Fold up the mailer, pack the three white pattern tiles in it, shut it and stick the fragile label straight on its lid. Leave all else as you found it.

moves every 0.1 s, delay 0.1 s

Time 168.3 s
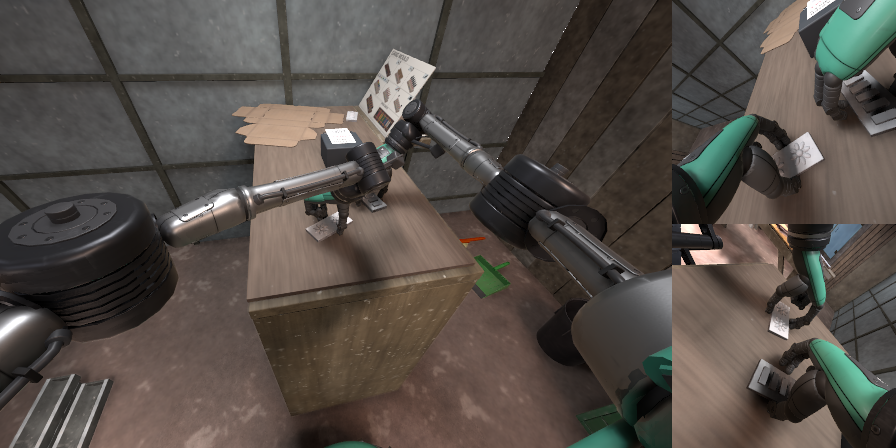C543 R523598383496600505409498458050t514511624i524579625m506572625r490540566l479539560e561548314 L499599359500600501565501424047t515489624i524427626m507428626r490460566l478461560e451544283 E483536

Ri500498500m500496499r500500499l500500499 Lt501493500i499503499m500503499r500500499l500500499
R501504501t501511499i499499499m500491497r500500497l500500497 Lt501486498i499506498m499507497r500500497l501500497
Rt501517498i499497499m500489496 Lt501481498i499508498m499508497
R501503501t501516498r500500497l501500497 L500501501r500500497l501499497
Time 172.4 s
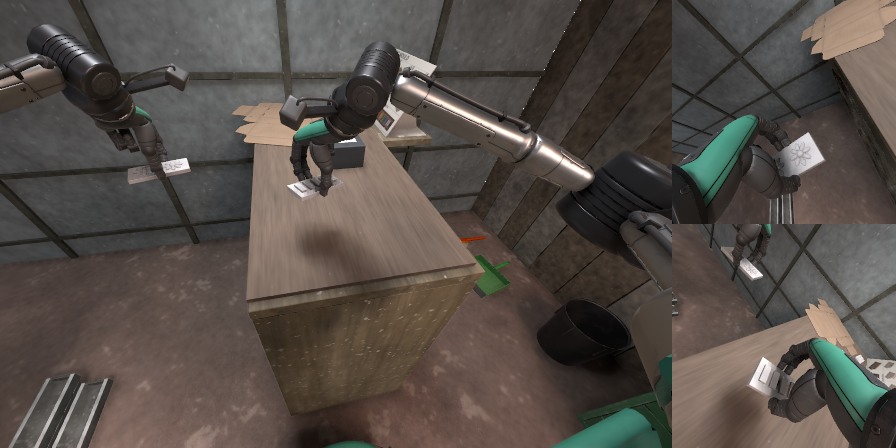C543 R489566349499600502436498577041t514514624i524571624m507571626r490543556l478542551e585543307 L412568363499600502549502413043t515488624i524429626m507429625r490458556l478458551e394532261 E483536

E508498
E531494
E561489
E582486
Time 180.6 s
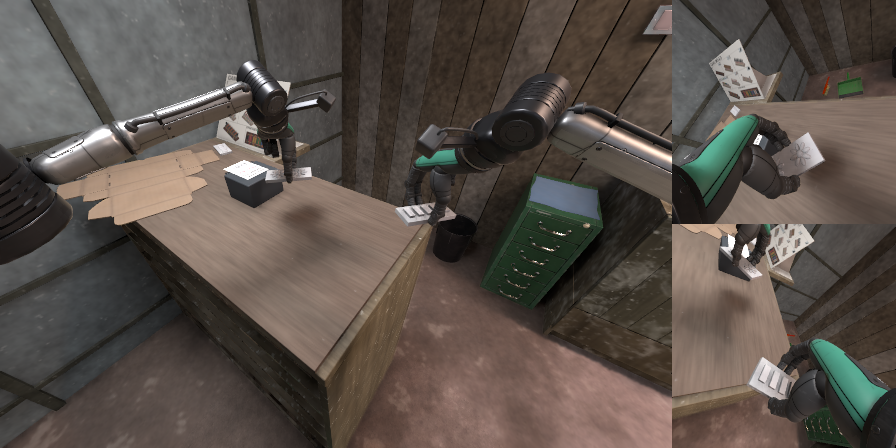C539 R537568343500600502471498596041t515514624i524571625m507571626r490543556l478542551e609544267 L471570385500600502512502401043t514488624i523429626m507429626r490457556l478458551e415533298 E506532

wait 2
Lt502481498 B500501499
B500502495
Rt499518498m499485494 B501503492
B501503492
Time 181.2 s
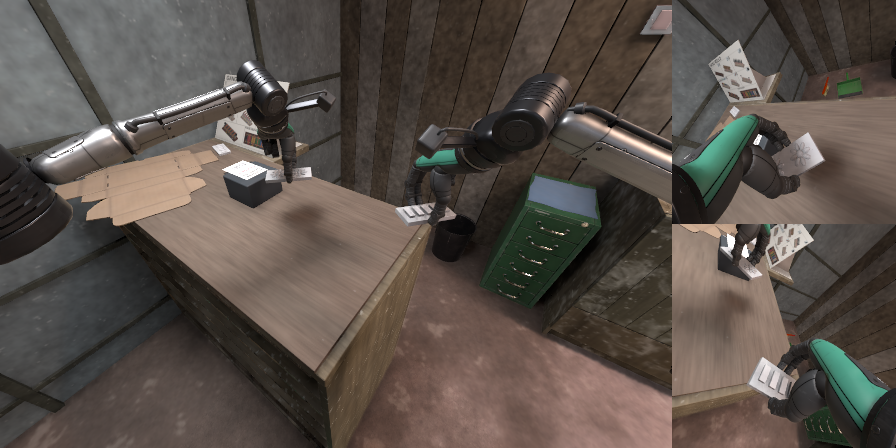C539 R537568343500600502471498596041t515514624i524571625m507571626r490543556l478542551e609544267 L471570385500600502512502401043t514488624i523429626m507429626r490457556l478458551e414533298 E506532

hold
B500498506
B500495511
hold
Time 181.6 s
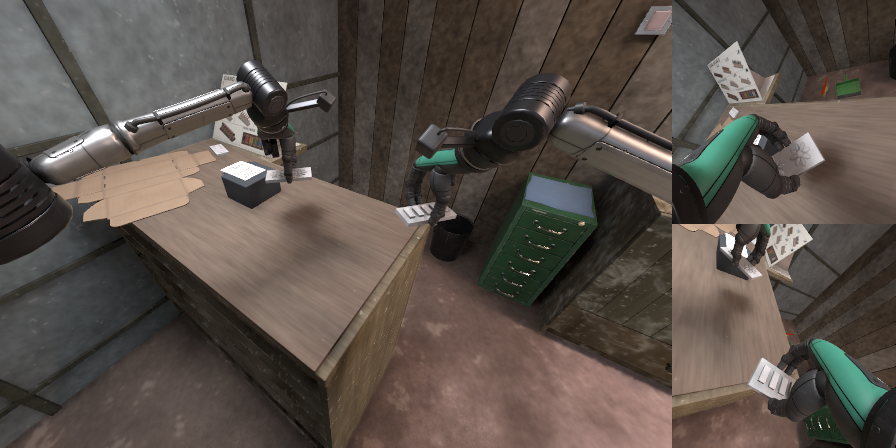C539 R537568343500600502471498596041t515514625i524571625m506570625r490543556l478542551e609544266 L471570385500600502512502401043t514488625i523429626m507429626r490457556l478458551e415533298 E506532

hold
hold
Lt503481497m499509497
hold
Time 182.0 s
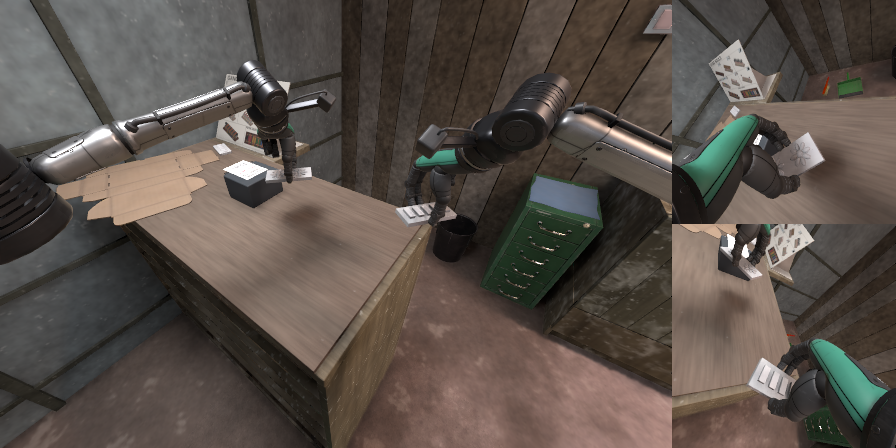C539 R537568343500600502471498596041t515514625i524571625m506570625r490543556l478542551e609544267 L471570385500600502512502401043t514488625i523429626m507429626r490457556l478458551e415533298 E506532

hold
hold
hold
hold
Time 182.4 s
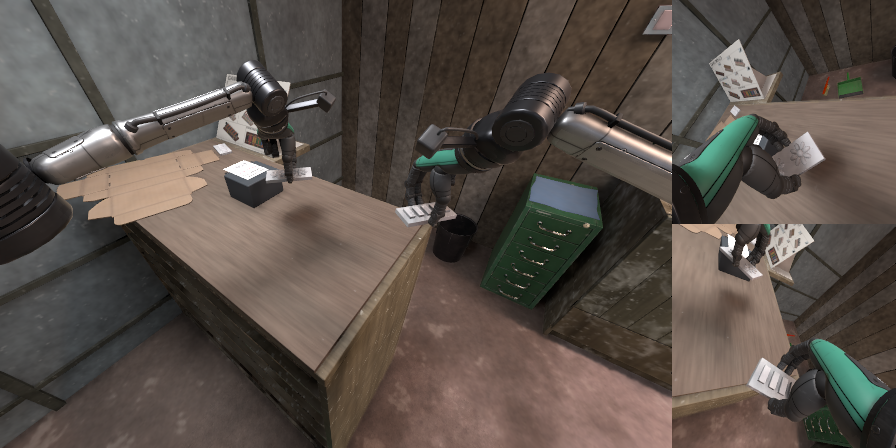C539 R537568343500600502471498596041t515514625i524571625m506570625r490543556l478542551e609544267 L471570385500600502512502401043t515488624i523429626m506429625r490457556l478458551e415533298 E506532

hold
hold
Lt500481498
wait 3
B500503497
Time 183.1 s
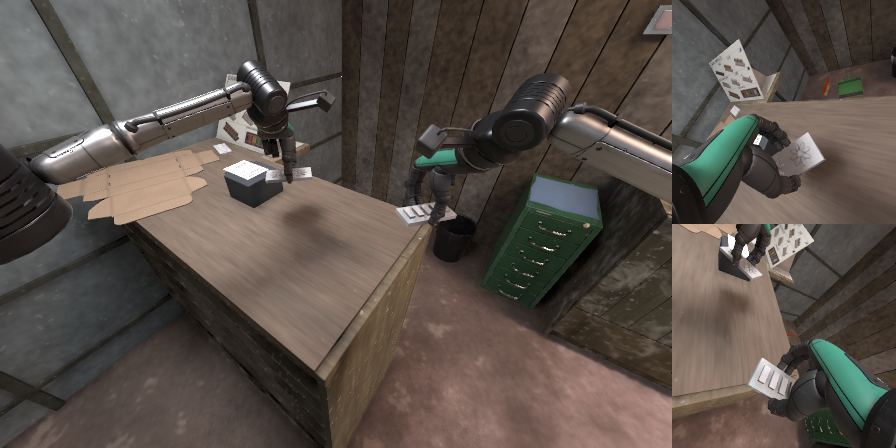C539 R537568343500600502471498596041t515514625i524571625m506570625r490543556l478542551e609544267 L471570385500600502512502401043t515488625i523429626m506429625r490457556l478458551e415533298 E506532

B499512488
B498526474
B498539462
B498547454
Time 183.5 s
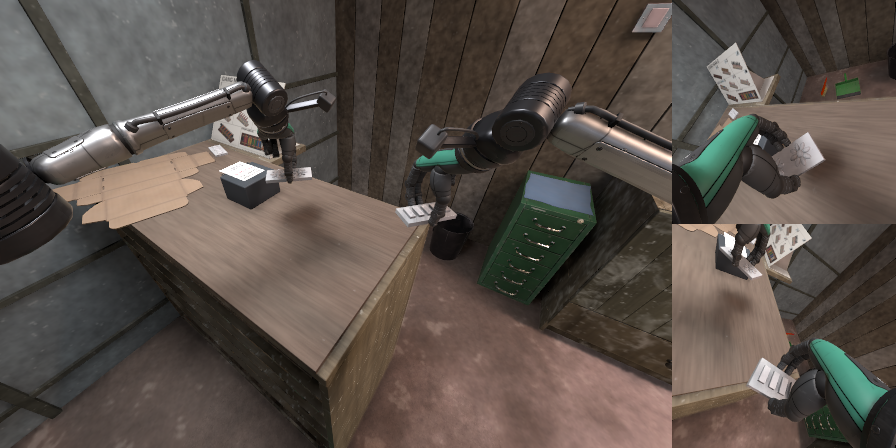C539 R537568343499600502471498596041t515514625i524571625m506570625r490543556l478542551e607544267 L470569385499600502512502401043t514488625i523429626m506429625r490457556l478458551e413533298 E506532

B498551451
B498548453
B498540460
B499528471
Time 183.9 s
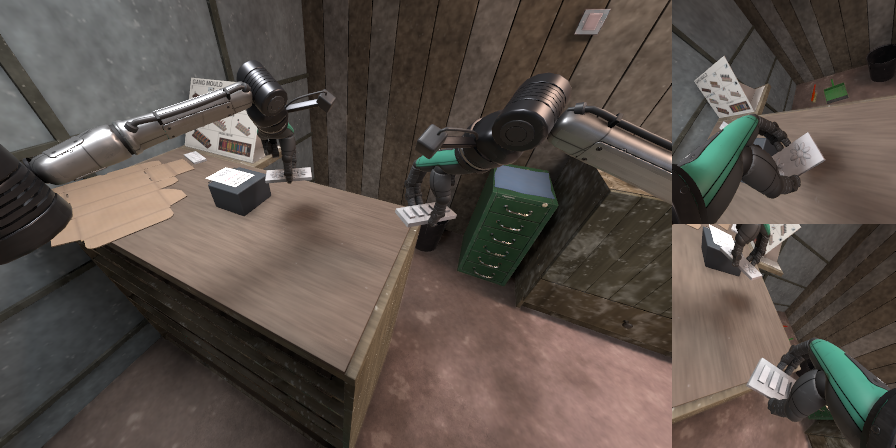C539 R537568343500600502471498596041t515514625i524571625m506570625r490543556l478542551e610544267 L471570385500600502512502401043t514488625i523429626m506429625r490457556l478458551e415533298 E506532

B499514485
B499508493
B499514491
B500528482
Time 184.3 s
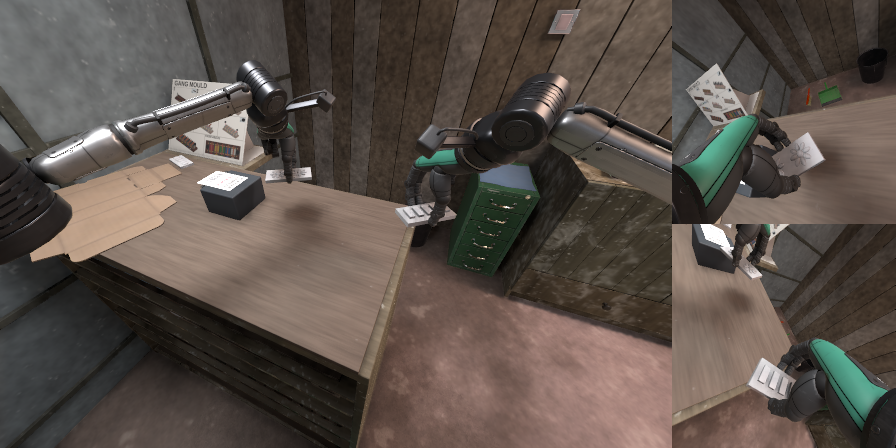C539 R537568343500600502471498596041t515514625i524571625m506570625r490543556l478542551e609544267 L471570385500600502512502401043t514488625i523429626m506429625r490457556l478458551e415533298 E506532

B500541475
B500551470
B500557466
B500559463
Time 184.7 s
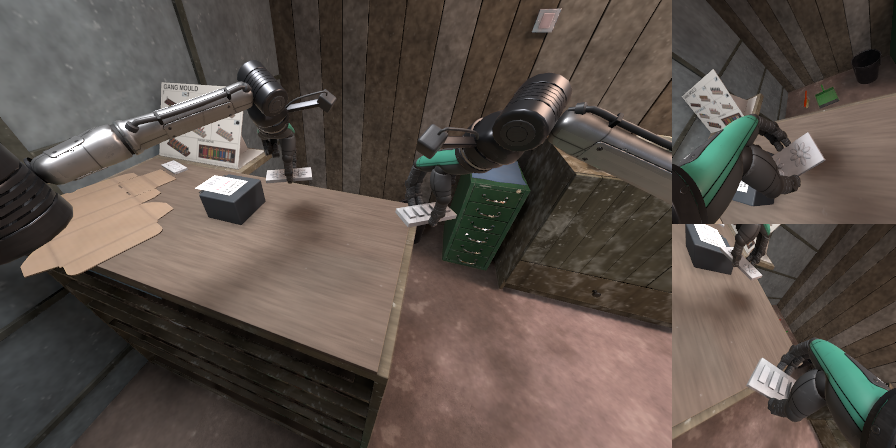C539 R537568343499600502471498596041t515514625i524571625m506570625r490543556l478542551e609544267 L471570385500600502512502401043t514488625i523429626m506429625r490457556l478458551e414533298 E506532

B500557464
B500552467
B500543473
B500533479
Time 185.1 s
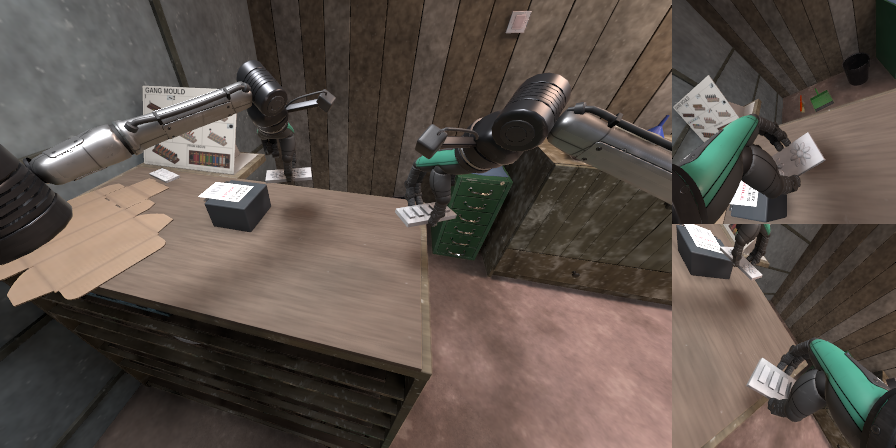C539 R537568343500600502471498596041t515514625i524571625m506570625r490543556l478542551e609544267 L471570385500600502512502401043t514488625i523429626m506429625r490457556l478458551e415533298 E506532

B500520487
B500509494
B501507499
B501515499
